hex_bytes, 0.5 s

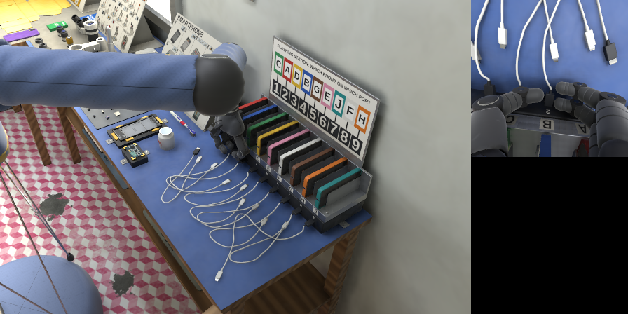R 0 978 1135, 5 100 1, -64 2 77, 18, tips 0 -21 159, 15 19 160, -15 19 160. Base. Camera 1001, 1 66 75, 100 -1 0

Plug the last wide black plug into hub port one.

89386971D7F67FF771DD58007FF80180080080080080E7FD800800800
